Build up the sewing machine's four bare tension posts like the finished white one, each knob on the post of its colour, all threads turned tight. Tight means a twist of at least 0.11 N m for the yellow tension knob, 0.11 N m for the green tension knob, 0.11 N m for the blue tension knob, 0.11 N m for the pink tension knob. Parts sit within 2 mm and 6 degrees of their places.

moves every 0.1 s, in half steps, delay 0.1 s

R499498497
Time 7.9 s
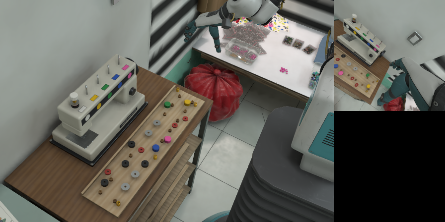C548 R548710518500600500410500543096t515488623i521606624m504606625r487607622l472604602e633612520

Rm500498500
Ri498500500m500481499r500489501l500498501
Ri496500500m500456485r500458494l502476507
Ri495500500m502444462r502436467l506446496
Rm502457456r503448447l507438468
Ri498500500m502481468r502476454l504461454
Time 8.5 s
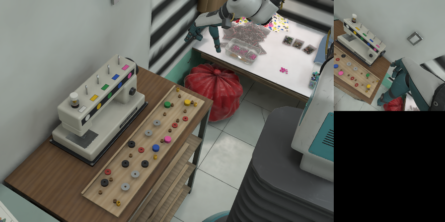C548 R548710518500600500410500543077t515488623i517605624m505554601r488551604l476565606e633612520

Rm501495486r501496475l502487462
Rm500499493r500500493l500501483
Rm500500495
Rr500500498 B500503504
Rl501500499 B500511516
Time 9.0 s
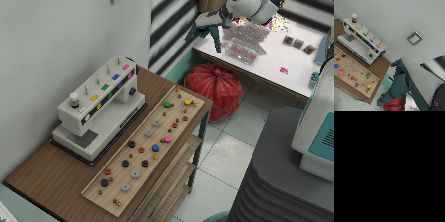C548 R548710518500600500410500543072t515488623i516605624m506544575r490540568l478539561e633612520

R498496495 B500521532
B500532548
B500540561
B499547569
B499549573
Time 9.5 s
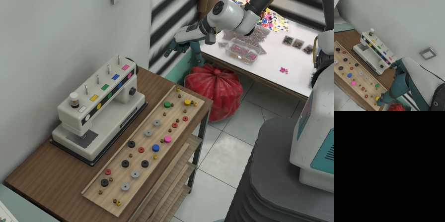C548 R527710492500600500404500529072t515488623i516605624m506544574r490540566l479539560e614611508

B498548573
B498545570
B499541562
B500533549
B500523535
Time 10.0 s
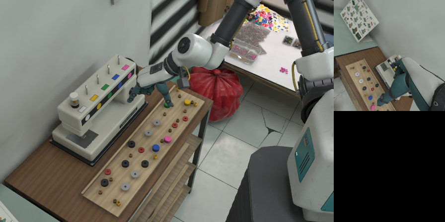C548 R503710444500600500400500505072t515488623i516605624m506544574r490540566l479539560e583612482

B500512519
hold
hold
hold
hold
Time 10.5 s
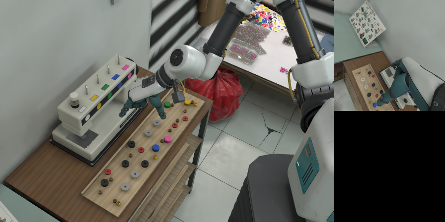C548 R500710435500600500400500500072t515488623i516605624m506544574r490540566l479539560e576613474

hold
hold
hold
hold
hold
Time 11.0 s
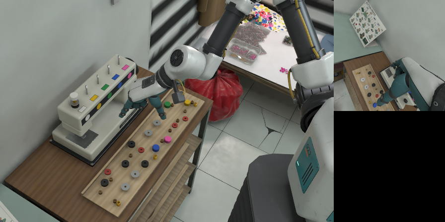C548 R500710434500600500400500500072t515488623i516605624m506544574r490540566l479539560e576612473

hold
hold
hold
hold
R500498500499500502500
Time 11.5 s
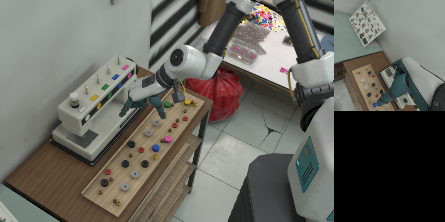C548 R500710435500600500400500500072t515488623i516605624m506544574r490540566l479539560e576612473

R500498504499502502500
R499498506496502503500
R498498508496504503500
R499500511495504504500
R498500512495504504500
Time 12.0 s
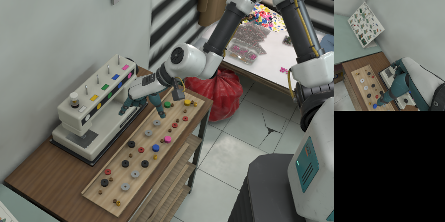C548 R499711436498600498400498502072t515488623i516605624m506544574r490540566l479539560e577615476

R499502515495504504500
R498502517495506506500
R499504520493508505500
R498504521492508507500
R499506524492508507500
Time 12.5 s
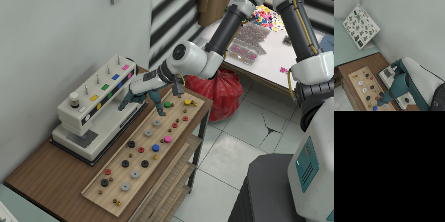C548 R498712441494600493400495507072t515488623i516605624m506544574r490540566l479539560e581623485

R500510527492510507500
R500512527492510507500
R501514528492512507500
R503518529490512506500
R505520530490514506500
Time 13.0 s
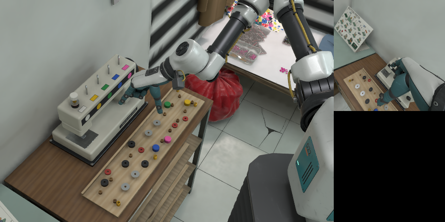C548 R498715448487598486402490516072t515488623i516605624m506544574r490540566l479539560e588638495

R505524530490514506500
R508528529490516506500
R510532528489516503500
R512536524489518503500
R513538523489518503500
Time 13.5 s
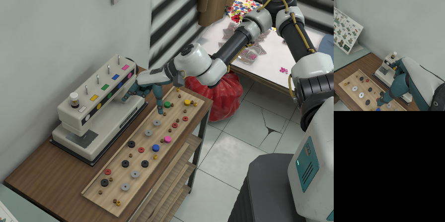C548 R500722455481596479405488529072t515488623i516605624m506544574r490540566l479539560e597659502

R516542522487518502500
R518544518488518501500
R518550514487518500500
R520552510489518499500e540594476
R521554507488518498500e540602467
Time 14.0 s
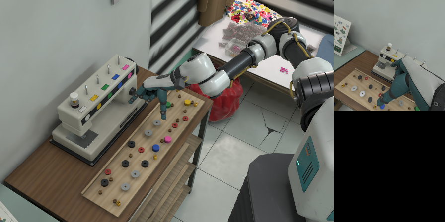C548 R504733460476593472411490544072t515488623i516605624m506544574r490540566l479539560e608685501

R524556501488520496500e540606458
R524556497488518496500e537600451
R522554493491514495500
R518550491496512495500
R517546489500508496500
